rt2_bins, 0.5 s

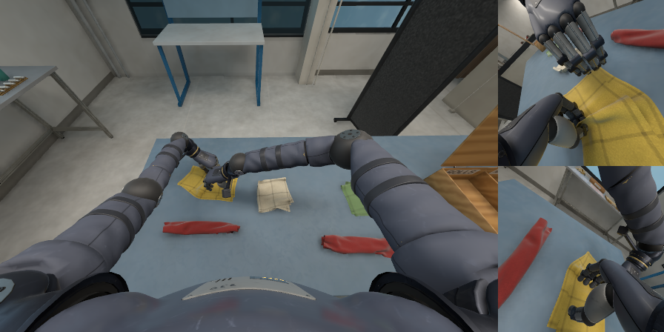R 455 133 82, 0 0 -100, 23 97 0, 49, tips 15 15 125, 21 79 125, 4 79 126, -13 79 122, -27 82 110. L 578 191 16, 0 0 -100, 23 97 0, 0, tips 17 -44 121, 21 -59 125, 4 -57 124, -12 -55 122, -28 -57 110. Base. Head 0 54. Camera 123 0 715, 58 0 -81, 0 -100 0

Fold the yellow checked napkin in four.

0 128 128 128 128 128 128 125 128 128 128 128 128 128 128 128 128 128 128 128 128 128 128 129 128 128 128 128 128 255 128 128 128 128 128 128 128 128 128 128 128 128 128 128 128 128 128 128 128 128
